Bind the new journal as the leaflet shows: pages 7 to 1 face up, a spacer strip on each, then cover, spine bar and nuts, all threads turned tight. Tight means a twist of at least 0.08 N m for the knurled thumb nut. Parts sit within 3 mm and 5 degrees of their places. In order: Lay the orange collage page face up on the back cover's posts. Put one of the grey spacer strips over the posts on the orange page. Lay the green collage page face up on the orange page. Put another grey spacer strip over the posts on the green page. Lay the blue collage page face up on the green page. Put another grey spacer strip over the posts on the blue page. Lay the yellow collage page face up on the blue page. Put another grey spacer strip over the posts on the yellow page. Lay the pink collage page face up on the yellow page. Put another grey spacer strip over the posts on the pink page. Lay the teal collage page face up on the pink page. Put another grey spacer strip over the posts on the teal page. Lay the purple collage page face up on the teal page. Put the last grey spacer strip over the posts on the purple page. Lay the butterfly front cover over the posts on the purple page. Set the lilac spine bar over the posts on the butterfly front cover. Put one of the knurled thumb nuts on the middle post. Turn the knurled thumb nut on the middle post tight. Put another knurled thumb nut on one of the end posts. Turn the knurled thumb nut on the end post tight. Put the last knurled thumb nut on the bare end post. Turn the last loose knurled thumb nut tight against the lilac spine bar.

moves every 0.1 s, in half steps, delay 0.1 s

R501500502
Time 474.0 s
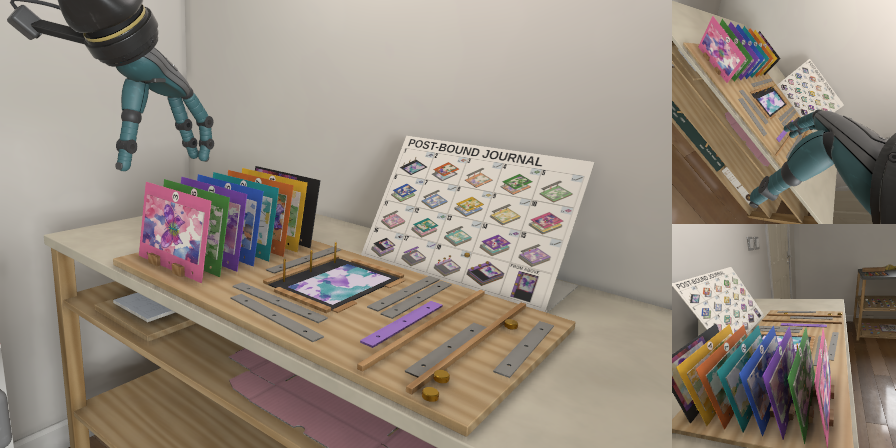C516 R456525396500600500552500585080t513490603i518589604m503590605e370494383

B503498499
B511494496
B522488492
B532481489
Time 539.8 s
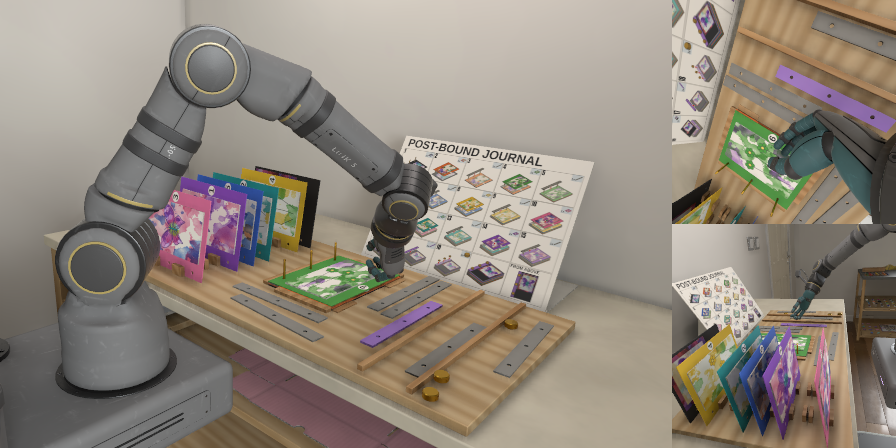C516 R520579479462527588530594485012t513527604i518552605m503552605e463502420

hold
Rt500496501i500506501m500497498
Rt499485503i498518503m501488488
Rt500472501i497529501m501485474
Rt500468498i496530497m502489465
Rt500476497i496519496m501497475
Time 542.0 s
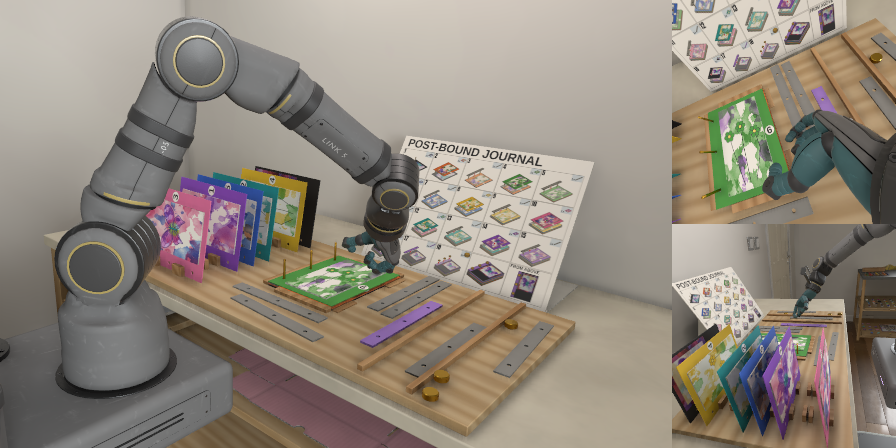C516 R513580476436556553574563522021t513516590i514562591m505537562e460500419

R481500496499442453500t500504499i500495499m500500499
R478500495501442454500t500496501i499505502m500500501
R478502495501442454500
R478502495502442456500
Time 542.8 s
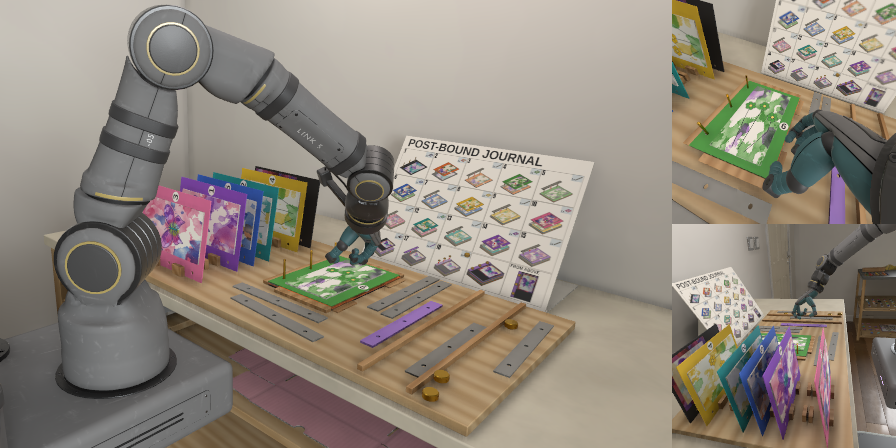C516 R506582473450585516566525571020t514517590i514562591m505537562e452497418

R475504495508436464500
R476504492506436465500
R474504493507434467500
R474504493508432469500
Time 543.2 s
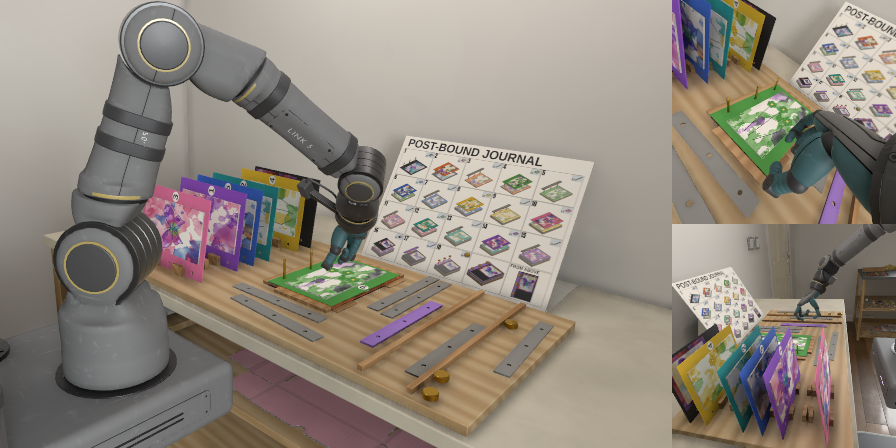C516 R502583472465594504540511591020t514517590i514562591m505537562e450497418

R476504492509432473500
R475504490510432475500
R476504489509430477500
R477506491508430478500
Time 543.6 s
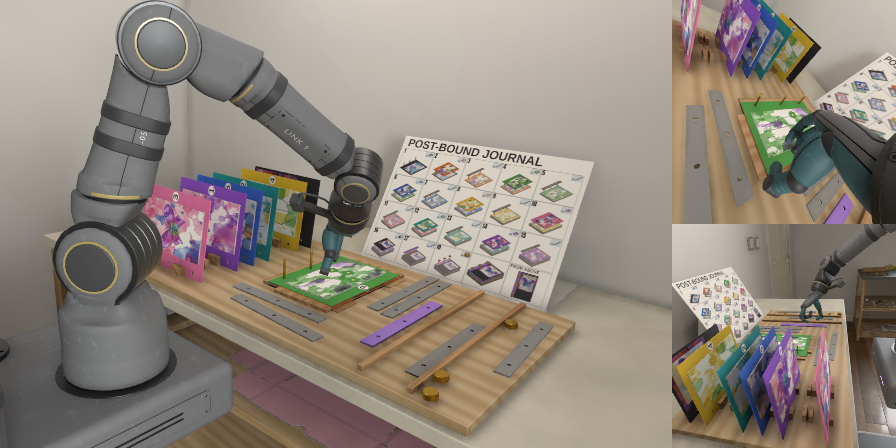C516 R499584470480598499504502600020t514517590i514562591m505537562e449496418

R477506491509430480500
R476506492508428483500
R476504492507428486500
R477504491507428488500
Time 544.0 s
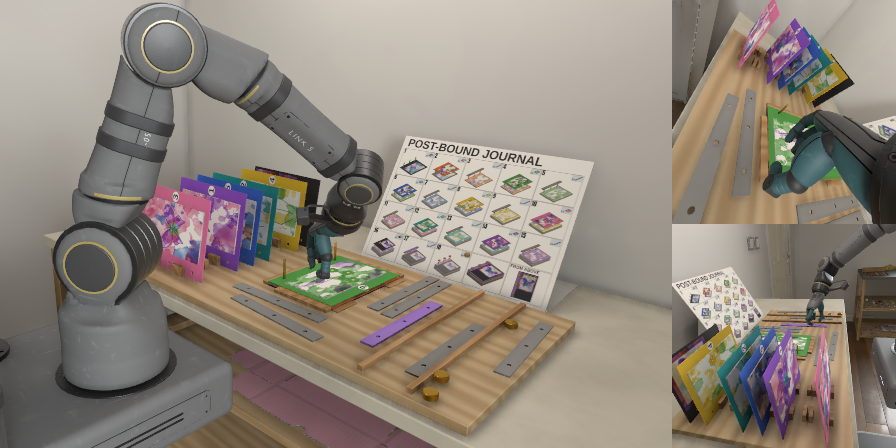C516 R495585469492600498465499594020t514517590i514562591m505537562e451497418

R479506490505428490500e526508495
R479506490505426492500
R479506490503426493500
R479506490502426496500
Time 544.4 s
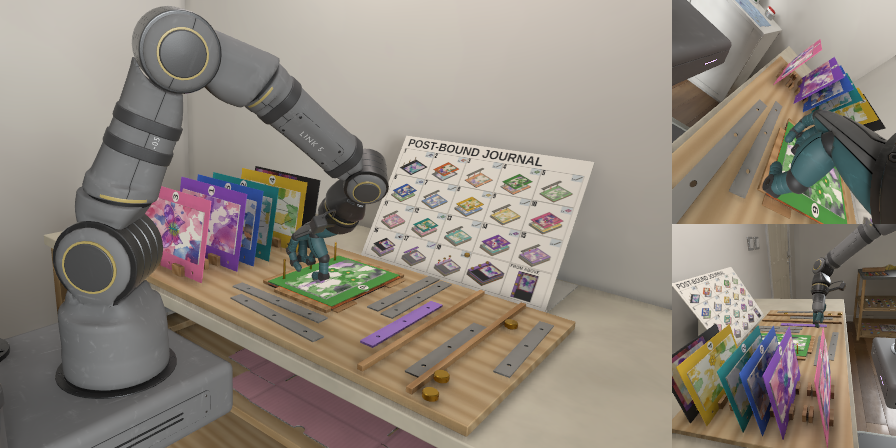C516 R492586467499600499431500572020t514517590i514562591m505537562e454498418

R479506490502426499500
R480504491500426500500
R480504491500426500500
R480504491500426500500
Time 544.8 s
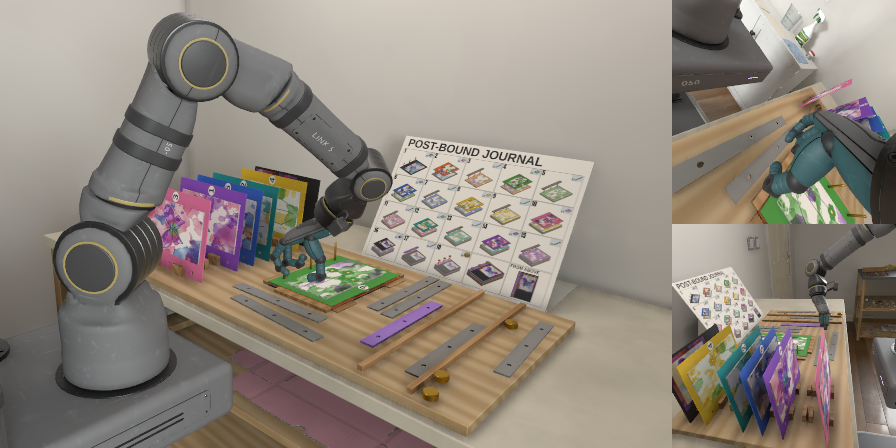C516 R488587466500600500408500538020t514517590i514562591m505537562e459500419

R480506491500428500500
R480506491498428501500
R480506491498428501500
R480504491500426500500
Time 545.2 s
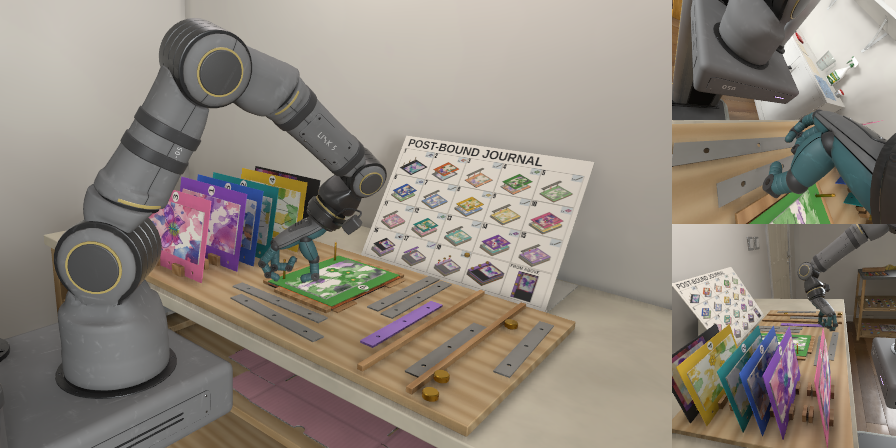C516 R485587464500600500400500499020t514517590i514562591m505537562e462501421

R480504491500426500500
R479504490500426500500
R479508490500426500500
R480526491500430500500
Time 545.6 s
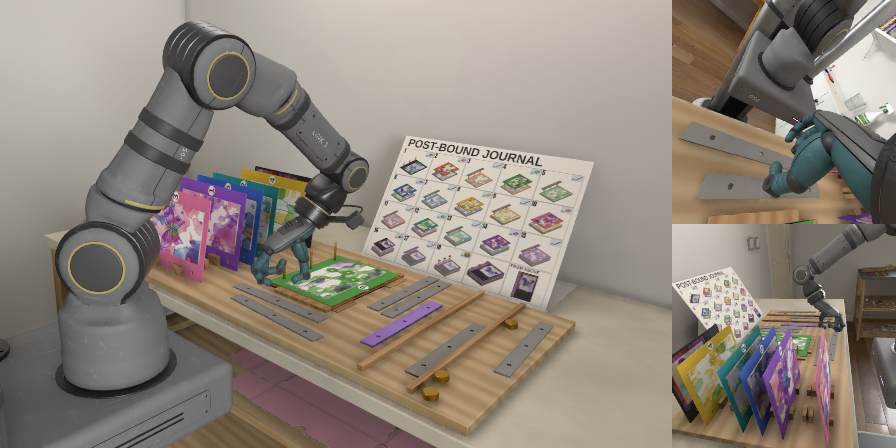C516 R482588463500600500409500459020t514517590i514562591m505537562e463502423

R483542492500436500500
R488540496498456501500
R493524497500474500500
hold
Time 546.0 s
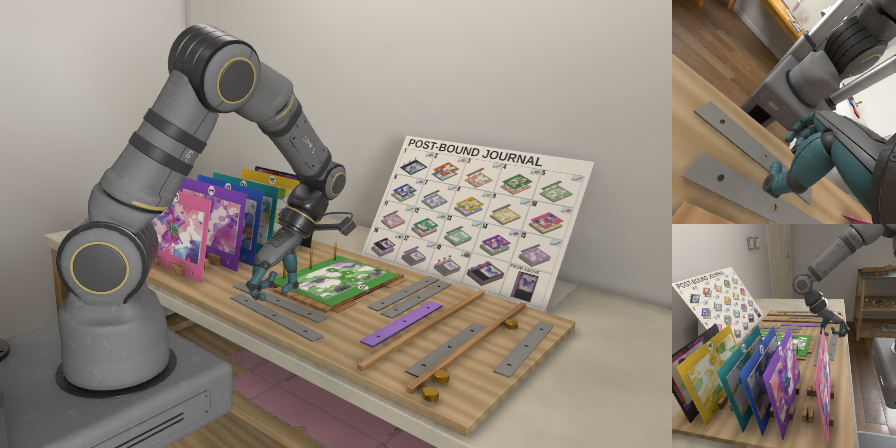C516 R479594462499600500427500432020t514517590i514562591m505537562e464503426

hold
hold
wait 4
R502522499499498498500
R502542499
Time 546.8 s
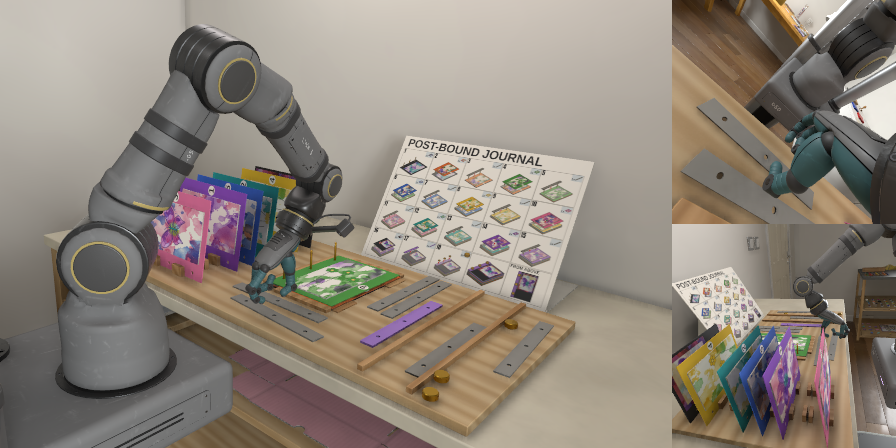C516 R479594461500600500429500430020t514517590i514562591m505537562e464503426

R502548499
R502538499500498500500
R502522499
hold
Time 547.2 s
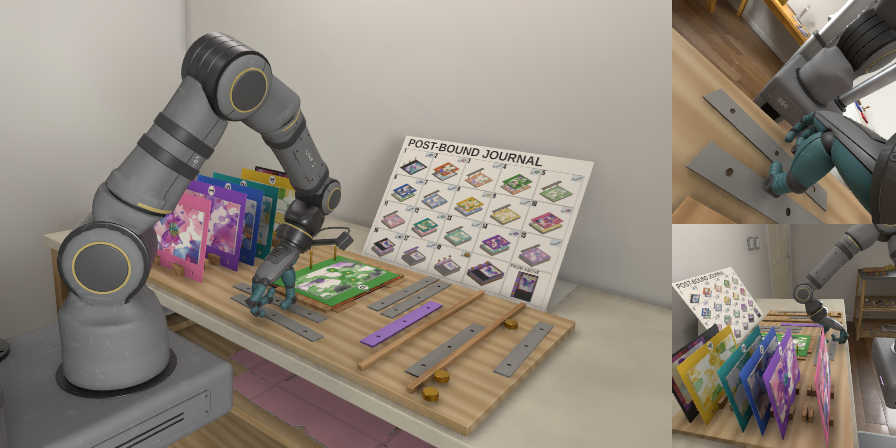C516 R479601461500600500430500429020t514517590i514562591m505537562e468506427

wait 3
Ri500500501
hold
Rt500503500i500498501
Rt501508500i501492500
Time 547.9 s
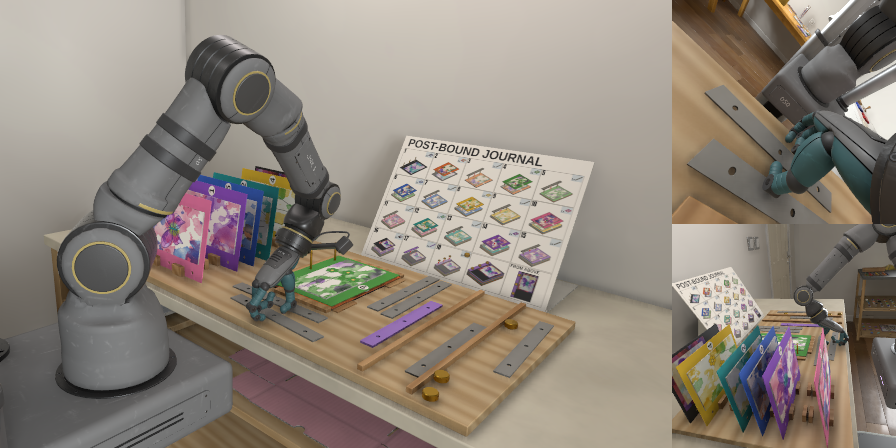C516 R479602461500600500430500429020t514517590i514562591m505537562e468506428

Rt501507500i501497500
Rt500507498i501492497m500500499
Rt500507497i501492497m500500497
hold
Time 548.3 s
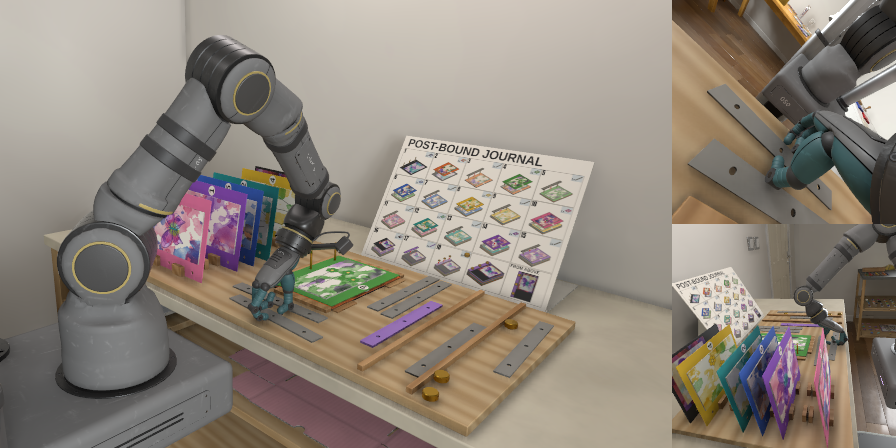C516 R479602461500600500430500429010t514524590i514557590m505537562e468506428

Rt501508497i501492497m500500497
Rt501509497i501491497m500500497
Rt501510496i502490496
Rt501511496i502489496m500500498
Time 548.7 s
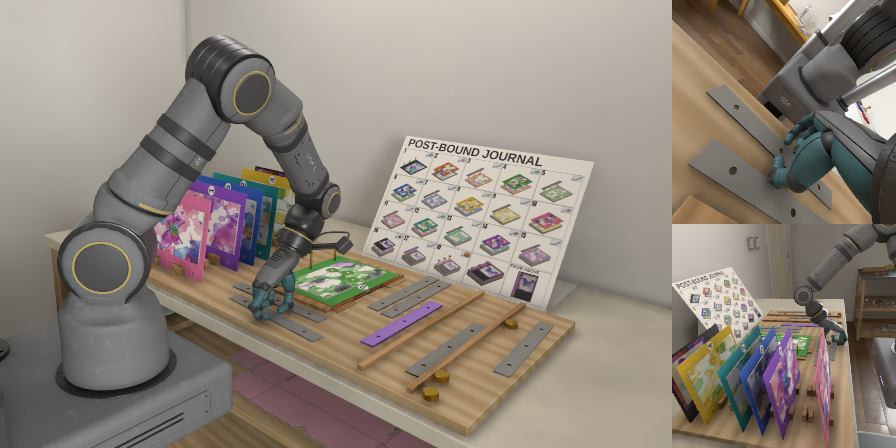C516 R479602461500600500430500429010t514524590i514556591m505537558e468506428

Rt501512495i502488495
hold
Rt501513494i502487494
hold
Rt502514493i503486493m500501499
hold
Rt502516493i503485493m500500499
Rm499495501
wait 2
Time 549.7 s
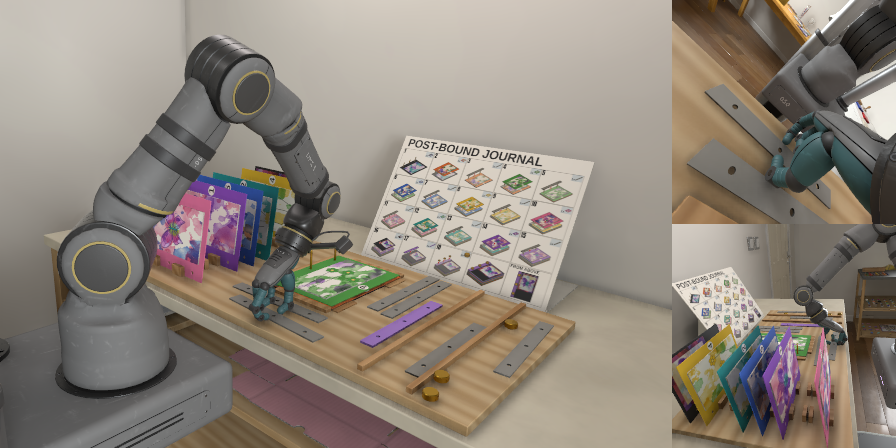C516 R479602461500600500430500429009t515524590i516556591m505536555e468506428

hold
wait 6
R502494499
R502484499
R500472500
